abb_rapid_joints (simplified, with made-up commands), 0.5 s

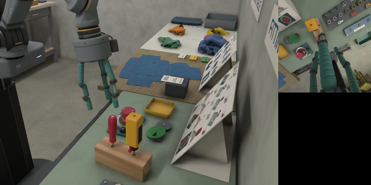R joints 28 -12 31 81 -18 65 -46, 654 -207 258, 21 -7 -97, 21 -97 12, 78. Torso joints 816. Base. Camera 959 -800 646, -27 84 -47, 95 33 3
MoveAbsJ [27.7,-11.7,31.3,80.6,-18.2,64.8,-46.4], v10, fine, tool0;
g_MoveTo 77.7;
Set_torso [815.5];
Set_base [0.0,0.0,0.0];

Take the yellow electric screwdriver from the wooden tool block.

MoveAbsJ [23.8,-9.7,43.1,59.2,-19.9,69.4,-50.2], v200, fine, tool0;
Set_base [0.0,0.1,0.0];
